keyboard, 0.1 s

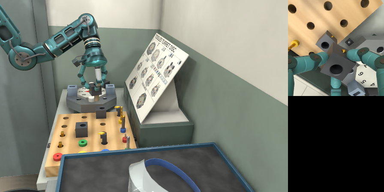R -177 360 853, 0 100 2, -46 -1 89, 38, tips 0 -23 149, 25 15 152, -26 15 152. Base. Camera 1387, 3 42 91, 100 -6 0

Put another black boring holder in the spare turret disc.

> a18 f1 w19 q6 x15 index -1 0 0
